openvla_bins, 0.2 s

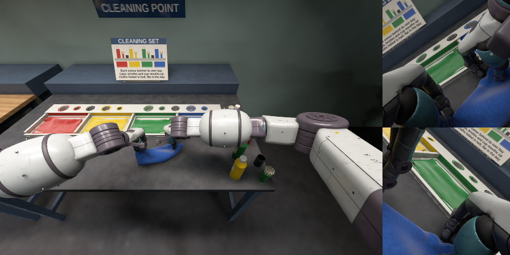R -108 88 769, 0 70 72, -41 -65 64, 28, tips 21 34 153, 30 82 155, 6 82 155. L -240 106 670, 0 69 72, 0 72 -69, 0, tips 21 -53 151, 29 -69 154, 6 -68 153. Base. Head 0 46. Camera 634, 0 -70 -72

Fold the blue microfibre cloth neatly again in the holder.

128 130 130 128 128 128 61 128 128 128 128 128 128 128 128 128 128 128 128 128 128 128 0 128 128 128 128 128 128 128 128 128 128 128 128 128 128
